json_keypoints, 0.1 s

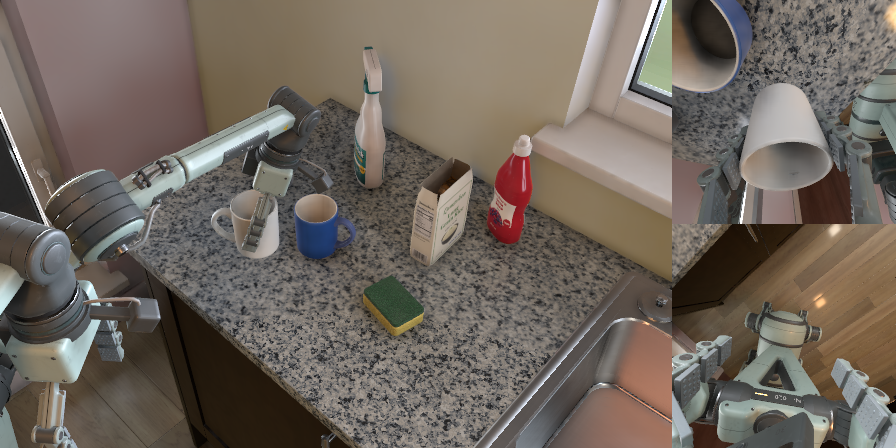R 332 28 1142, 0 0 -100, 0 -100 0, 116. L 414 479 979, -32 -1 -95, 3 -100 0, 74. Camera 615 -332 1781, -5 72 -70, 100 7 0
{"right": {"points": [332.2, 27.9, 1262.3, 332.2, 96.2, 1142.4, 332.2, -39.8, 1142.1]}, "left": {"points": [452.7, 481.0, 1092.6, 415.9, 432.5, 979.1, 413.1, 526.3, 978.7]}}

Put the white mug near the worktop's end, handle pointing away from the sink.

{"right": {"points": [331.9, 27.9, 1262.3, 332.0, 96.2, 1142.5, 332.0, -39.8, 1142.2]}, "left": {"points": [433.9, 494.7, 1093.6, 390.6, 457.4, 980.0, 401.3, 540.9, 979.7]}}
